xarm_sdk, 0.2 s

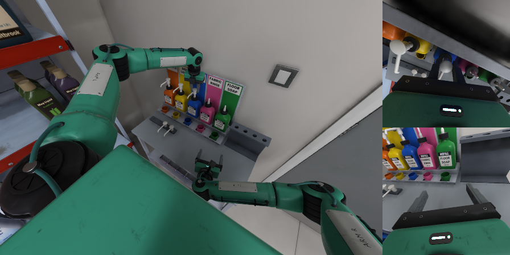R 463 145 108, 92 25 -29, 26 -96 0, 100. L 737 418 248, 14 3 -99, 23 -97 1, 30. Base. Camera 121 45 733, 54 35 -76, 55 -84 0
right.set_servo_cartesian([463.3, 144.9, 107.6, -179.8, -73.0, 15.1])
right.set_gripper_position(773)
left.set_servo_cartesian([737.4, 418.2, 247.7, 179.6, -8.0, 13.1])
left.set_gripper_position(234)
base.move(0.0, 0.0, 0.0)

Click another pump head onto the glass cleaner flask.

right.set_servo_cartesian([463.6, 144.9, 107.1, -179.8, -73.0, 15.1])
left.set_servo_cartesian([738.0, 418.7, 246.1, 179.6, -8.0, 13.1])
left.set_gripper_position(164)
base.move(0.0, 0.2, 0.0)
